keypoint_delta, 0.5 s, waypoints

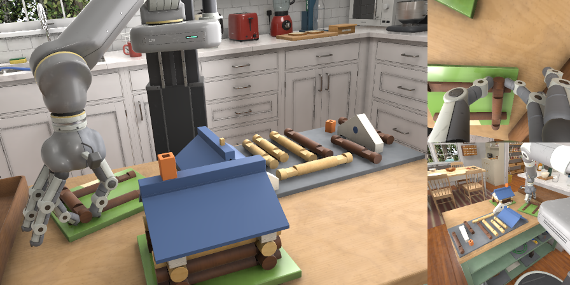R -287 371 625, -5 100 -2, -78 -6 -63, 19, tips 0 -22 175, 30 98 175, 0 20 177, -30 99 175. Base. Camera 410, -3 36 93, 100 7 0

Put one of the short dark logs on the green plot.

R500501500509500507491499492t500493500i500508496m500506501r500507496 B500500500
